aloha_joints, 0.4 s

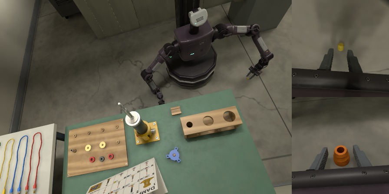R joints 37 62 -121 76 59 -23 -89, 448 -445 42, 91 -9 -40, -10 -99 0, 58. L joints 9 74 -44 64 -53 24 -2, 331 513 37, 11 -41 -91, 96 28 -1, 31. Torso joints 69. Base. Camera 1010 -427 1745, -44 -8 -89, 25 94 -21
[0.160, 1.291, -0.770, 1.120, -0.933, 0.427, -0.039, 0.28, 0.642, 1.074, -2.112, 1.321, 1.029, -0.399, -1.554, 0.52, 0.069, 0.000, 0.000, 0.000]

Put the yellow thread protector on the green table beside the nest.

[0.164, 1.286, -0.772, 1.111, -0.934, 0.425, -0.043, 0.28, 0.640, 1.071, -2.111, 1.317, 1.027, -0.402, -1.552, 0.52, 0.069, 0.000, 0.000, 0.000]
